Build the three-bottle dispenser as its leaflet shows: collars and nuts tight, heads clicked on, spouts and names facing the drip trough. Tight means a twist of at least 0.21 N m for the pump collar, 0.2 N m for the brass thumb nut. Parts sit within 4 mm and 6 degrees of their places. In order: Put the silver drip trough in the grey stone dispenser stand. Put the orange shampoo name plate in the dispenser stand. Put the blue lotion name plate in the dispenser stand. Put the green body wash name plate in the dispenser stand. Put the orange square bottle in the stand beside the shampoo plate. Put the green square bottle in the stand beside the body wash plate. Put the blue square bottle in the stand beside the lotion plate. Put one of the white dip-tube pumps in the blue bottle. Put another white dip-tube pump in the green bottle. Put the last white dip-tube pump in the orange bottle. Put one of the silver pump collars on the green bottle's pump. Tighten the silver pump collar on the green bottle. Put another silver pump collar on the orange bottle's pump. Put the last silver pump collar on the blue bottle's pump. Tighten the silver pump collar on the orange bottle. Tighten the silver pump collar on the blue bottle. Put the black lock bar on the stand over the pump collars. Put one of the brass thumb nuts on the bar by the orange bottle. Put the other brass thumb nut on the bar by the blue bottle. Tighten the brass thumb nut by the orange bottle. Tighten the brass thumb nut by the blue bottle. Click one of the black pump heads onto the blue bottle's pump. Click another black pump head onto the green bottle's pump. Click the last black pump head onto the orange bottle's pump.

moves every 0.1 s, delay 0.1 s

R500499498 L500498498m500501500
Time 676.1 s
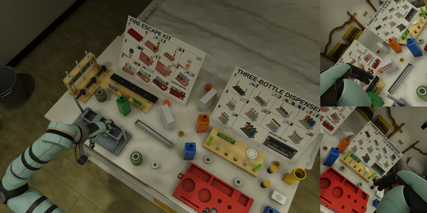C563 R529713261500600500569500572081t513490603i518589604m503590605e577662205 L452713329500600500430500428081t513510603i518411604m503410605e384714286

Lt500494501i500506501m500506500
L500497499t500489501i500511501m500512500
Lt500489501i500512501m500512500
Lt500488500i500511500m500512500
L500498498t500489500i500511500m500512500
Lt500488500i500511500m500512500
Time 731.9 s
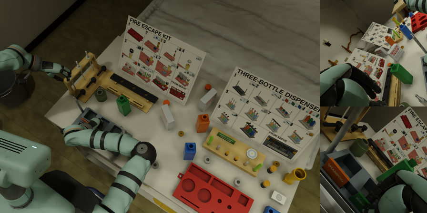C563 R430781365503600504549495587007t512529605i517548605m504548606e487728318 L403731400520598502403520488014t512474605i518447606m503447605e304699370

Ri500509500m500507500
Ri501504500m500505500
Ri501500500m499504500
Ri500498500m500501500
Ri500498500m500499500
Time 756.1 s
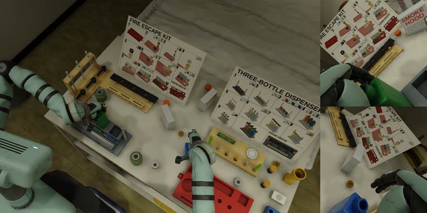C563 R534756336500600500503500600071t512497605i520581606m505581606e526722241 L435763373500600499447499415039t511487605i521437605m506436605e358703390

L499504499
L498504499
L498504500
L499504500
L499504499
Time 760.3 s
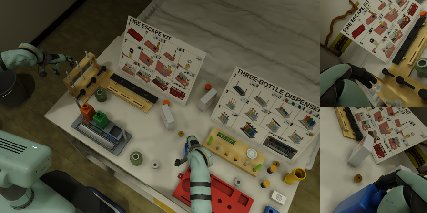C563 R534771337500600500502500600039t512511605i520563605m505563605e525730241 L394748425499600500426499433061t513498604i520424605m505424605e310702376

R500499499 L500499499
hold
hold
R499489505500501500500
R497478513500502500500
R487468522501506500500
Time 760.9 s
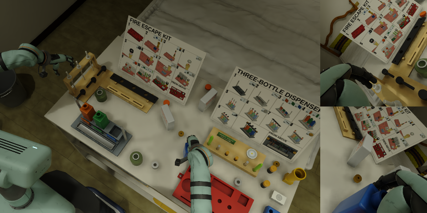C563 R534769338500600500503500600039t512511605i520563605m505563605e525729243 L394748425499600500426499433061t513498604i520424605m505424605e310702376

R476461529501509500500
R465457529500509500500
R458457527500509500500t504536488
R454459524500508500500 L499498499
R451462521501507500500
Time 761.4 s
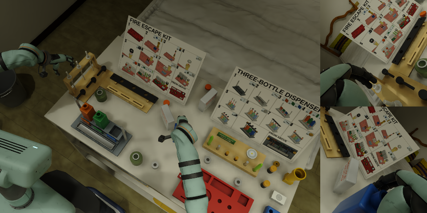C563 R517747355500600500519500598039t512512605i520563605m505563605e526720263 L394748425499600500426499433061t513498604i520424605m505424605e310702376

R448465519501507500500
R446467518500508500500
R444471516500508501500
R441476514501508501500
R438486511501508500500
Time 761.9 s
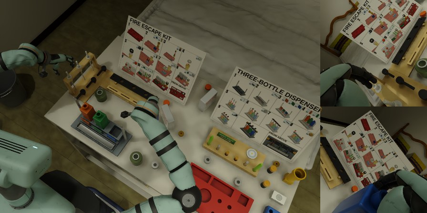C563 R487730365500600500533500594039t512512605i520563605m505563605e517705285 L394748425499600500426499433061t513498604i520424605m505424605e310702376

R438496507500509500500
R443513502500510501500
R450530497500510501500
R462543491501508501500e482511524
R476549488501507501500e489521518
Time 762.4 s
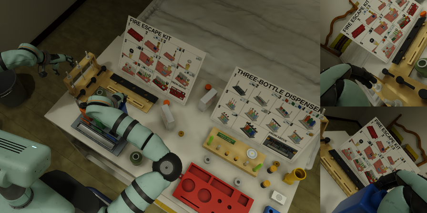C563 R458735368500600500548500588039t512512605i520563605m505563605e505698300 L394748425499600500426499433061t513498604i520424605m505424605e310702376

R487544488500504501500e495522511
R493533490e497519507
R497517493e499512503
Re500506501
R500498498500501500500
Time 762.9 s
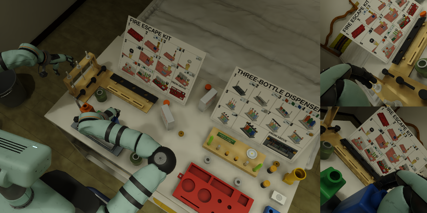C563 R451756364500600500554500584039t513512605i520563605m505563605e502707306 L394748425499600500426499433061t513498604i520424605m505424605e310702376

hold
hold
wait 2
R501499498
R502499498
hold
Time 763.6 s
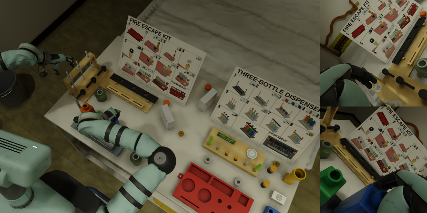C563 R451756363500600500554500584039t513512605i520563605m505563605e502706306 L394748425499600500426500433061t513498604i520424605m505424605e310702376

hold
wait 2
R501499499499500500500t505536488
R501501499
R501503499
R500503499
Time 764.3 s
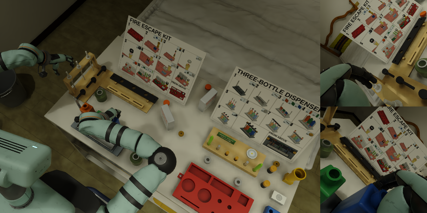C563 R451757363500600499554501584039t514512605i520563606m505563605e503707305 L394748425499600500426500433061t513498604i520424605m505424605e310702376

R500503498
R500503498
R500503499
R500503499
R501504498
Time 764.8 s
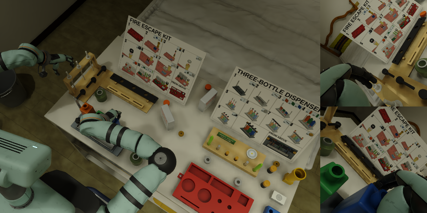C563 R451760364500600499554501584039t514512605i520563606m505563605e503709306 L394748425499600500426500433061t513498604i520424605m505424605e310702376

R501504498
R500503499
R500503499t502536488
R500503498
R500503498
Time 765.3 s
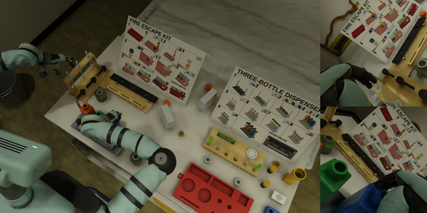C563 R451762364500600499554501584039t514512605i520563606m505563605e503711306 L394748425499600500426500433061t513498604i520424605m505424605e310702376

R500503499
R500504499
R500504498
R500503498
R500503499
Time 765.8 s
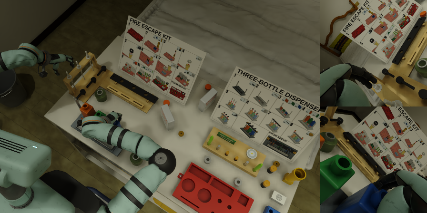C563 R451765364500600499554501584039t514512605i520563606m505563605e503713306 L394748425499600500426500433061t513498604i520424605m505424605e310702376

R500503499
R500503498
R500502498
hold
hold
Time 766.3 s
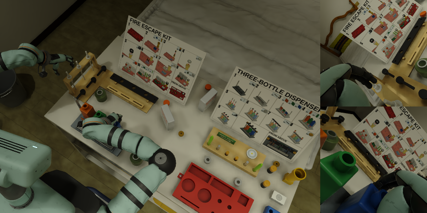C563 R451768363500600499554501584039t514512605i520563606m505563605e503714306 L394748425499600500426500433061t513498604i520424605m505424605e310702376

Rt501528493i498485496m500487496 L500505499t500497500i500503500m500503500
Rt500510499i499495499m500495499 L499512500t500494500i500505500m500505500
Rt500499500i500501500m500501500 L499516500500500499500
R500496499t500499500 L500517499t500495500i500505500m500505500
R500488499t500499500i500502500m500502500 L500516498t500495500i500505500m500505500
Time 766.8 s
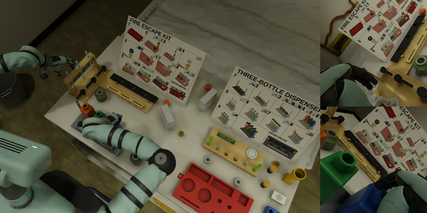C563 R451768364500600499554501584042t513509605i520564606m505564605e503714306 L394754425500600500426500433052t513493604i520429605m505429605e310704377

R501476498t500499500i500502500m500502500 L500514498t500495500i500505500m500505500
R503462496501497499500t500496500i500506500m500506500 L500510498t500495500i500505500m500505500
R507452494502493499500t500492499i500510500m500511500e510480486 L500506499t500496500i500505500m500505500
R518451488502488499500t500494500i500509500m500509500e522488473 L500502498t500496500i500505500m500505500
R531455481503484499500 Lt500496500i500505500m500505500
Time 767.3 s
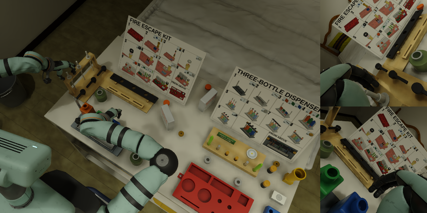C563 R453752363501600501550499587052t513505605i520570606m505570605e505705303 L394761425500600500426500433039t513487604i520435605m505435605e310705377

R540462476504483499500t499500500 Lt500496500i500505500m500505500
R546469472504483498500 Lt500496500i500505500m500505500
R549477470504483498500 Lt500496500i500505500m500505500
R550482470504484499500 Lt500496500i500505500m500505500
R552486470503484500500 Lt500496500i500505500m500505500
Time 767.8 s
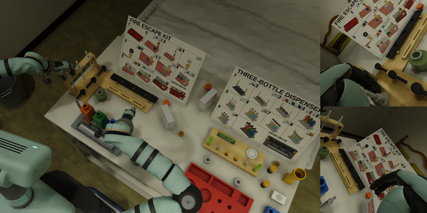C563 R477732348502600510517490598060t513503604i520575606m505575605e524707264 L394761425500600500426500433025t513481604i520444605m505444605e310705377

R553490469503483500500 Lt500496500i500505500m500505500
R552495469504481500500e498507434 Lt500496500i500505500m500505500e502502502
R548499472505480501500 Lt500496500i500506500m500505500e504498502
R536503479505482501500 Lt500495500i500506500m500505500
R523505487504485501500 Lt500495500i500506500m500505500
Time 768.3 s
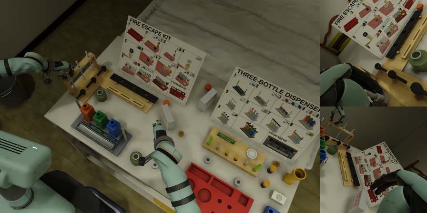C563 R502729334497599517486483597060t512503604i520575606m505575605e524709235 L394761425500600500426500433014t513476605i520450606m505450605e310705377

R510503494502491500500 Lt500495500i500506500m500505500
Lt500499499i500502499m500501499
Lt500494498i499503498m500502498
R499499499 Lt500489496i498505497m500504497
Lt501488497i499504498
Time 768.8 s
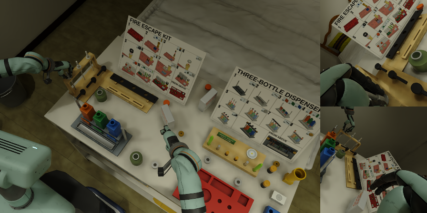C563 R508731331494598520472479594060t512503604i520575606m505575605e523709230 L394761425500600500426500433007t513474604i520456606m505454605e311705377

Lt501491498i500502498m500503499
Li500502499
Li499502498
L499499500i499502498
R498499499 L498499500
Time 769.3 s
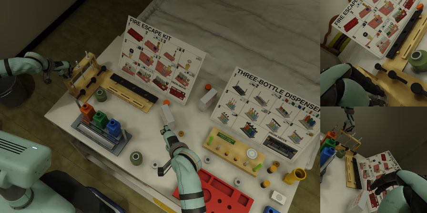C563 R508731331494598520472479594060t512503604i520575606m505575605e523709230 L394761425500600500426500433005t513472604i520457606m505454605e311705377

L498499500
Lt501489497i499503498m500504498
Lt502488496i499503498m500505498
Li499504498
L498492500i499504498
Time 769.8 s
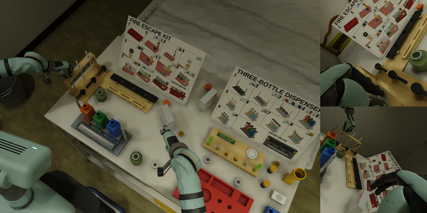C563 R508731331494598520472479594060t512503604i520575606m505575605e523709230 L394761425500600500426500433005t513472604i520457606m505454605e311705377

L498480500i499504497
L499464499t501490497i499503498
R499498499 L499449499t501492498i499503498m500504498
L500442499
L500442499t501491497
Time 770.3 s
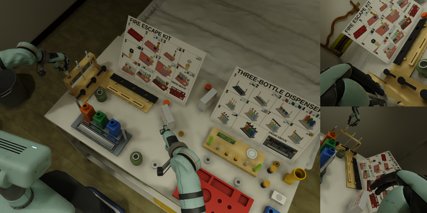C563 R508731331494598520472479594060t512503604i520575606m505575605e523710230 L393740425500600500426500433005t514472604i520455606m506454605e310700375

L504452494500502500500t501490497i498505498
L511466487500505500500t501489496i498506497m499506497
L521478476500508500500
L533485463500510500500t500493498i499504498m499504498
L541490455500511500500i499505498
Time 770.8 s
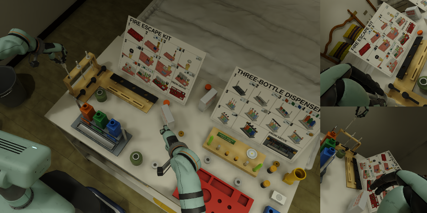C563 R508731331494598520472479594060t512503604i520575606m505575605e523710230 L401724417500600500420500440005t514471604i520455605m505454605e314696377

L544493452501510500500t500492497e526493512
L544495451500509500500t500490497i499506498m500505498e530492512
L544496451500509499500t500489497e537494513
L544497452500509499500t500490497m500506497e540494512
L544498451500509499500
